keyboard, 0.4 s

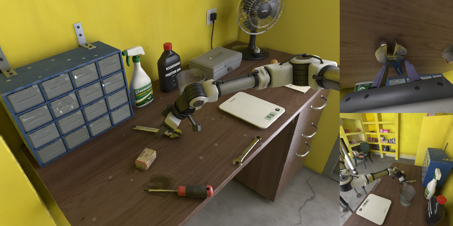R -77 613 734, -58 79 20, -33 -1 -94, 45. Camera 629, -4 59 81, 100 7 0

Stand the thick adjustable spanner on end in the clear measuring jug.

> d1 x45
